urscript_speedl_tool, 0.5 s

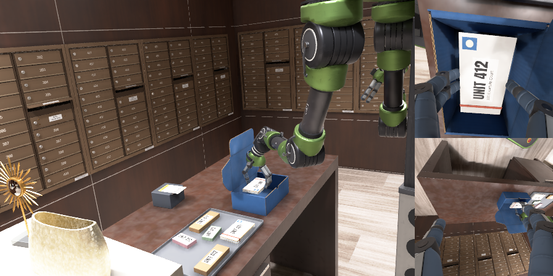R 718 311 1593, -56 83 10, -32 -11 -94, 126, tips 0 -75 146, 12 74 147, -12 74 147. L 165 622 1423, 0 100 0, -83 0 57, 73, tips 0 44 145, 12 -45 147, -12 -45 147. Base. Camera 723, -3 26 96, 100 10 0

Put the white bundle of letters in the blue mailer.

speedl(in_tool([0.000, 0.000, 0.000, 0.00, 0.00, 0.00]), a=5) # right
rq_move(0) # right
set_thumb([0.000, 0.000, 0.000]) # right
set_index([0.000, 0.000, 0.000]) # right
set_middle([0.000, 0.000, 0.000]) # right
speedl(in_tool([0.000, 0.000, 0.123, 0.00, 0.00, 0.00]), a=5) # left
rq_move(138) # left
set_thumb([0.000, 0.000, 0.000]) # left
set_index([0.000, 0.000, 0.000]) # left
set_middle([0.000, 0.000, 0.000]) # left
set_base([0.000, 0.000, 0.000])
